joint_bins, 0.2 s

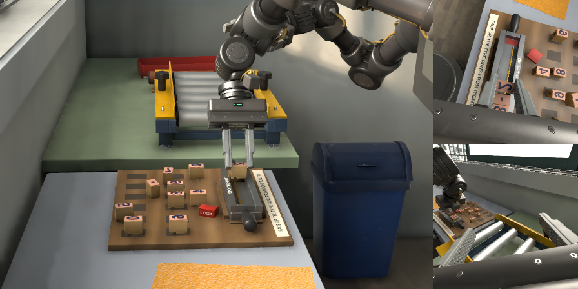R joints 15 52 15 127 -55 4 -120, 515 -301 219, 67 73 -13, 73 -62 30, 110. L joints 113 -17 -139 81 -78 35 87, 519 133 62, -7 57 -82, 99 14 0, 29. Torso joints 585. Base. Camera 515 1311 512, 4 -94 -33, -100 -5 2

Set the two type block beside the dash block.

128 128 128 128 128 128 128 255 125 128 127 126 129 126 129 45 128 128 128 128
